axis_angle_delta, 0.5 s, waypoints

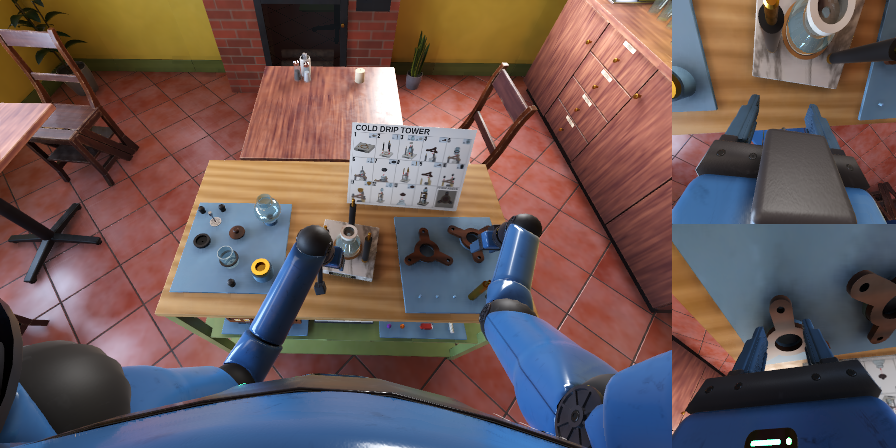R 581 -456 65, 26 2 -97, -5 100 1, 50. L 460 43 151, 24 -10 -97, -16 -98 6, 67. Base. Head 3 57. Camera 101 3 917, 54 3 -84, 5 -100 0

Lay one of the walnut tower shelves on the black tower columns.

right position: -0.1 0.2 -2.8; rotation: -0.72 -0.69 0.01 0.6
left position: 0.0 0.0 0.0
base: 0.0 0.0 0.0
head: -0.1 0.0
